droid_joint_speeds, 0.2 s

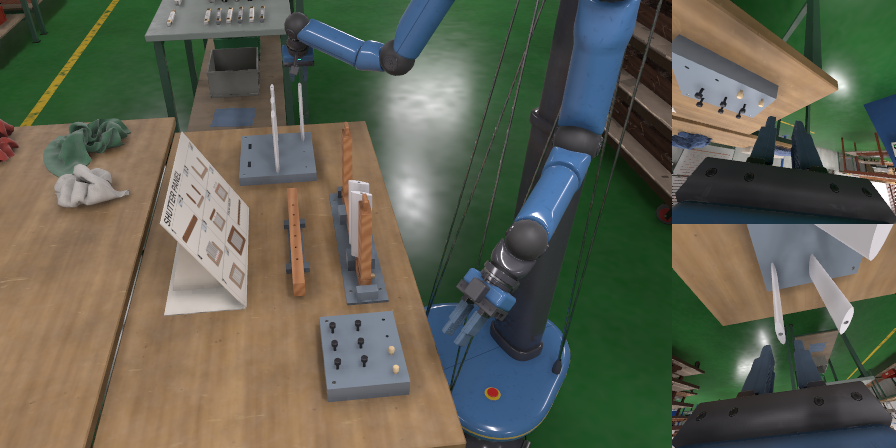R joints 54 21 83 -24 -86 53, 326 -710 251, -16 -47 -87, 94 -33 1, 30. L joints 32 -13 99 23 -50 -36, 453 374 141, 66 7 -75, -10 99 0, 24. Torso joints 845. Base. Camera 986 1000 982, -34 -74 -59, -90 43 -2

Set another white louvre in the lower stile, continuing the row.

[-0.01, 0.00, -0.19, -0.05, 0.15, 0.07, 0.68, -0.01, 0.00, 0.00, -0.01, 0.00, 0.01, 0.74, 0.000, 0.000, 0.000, 0.00]
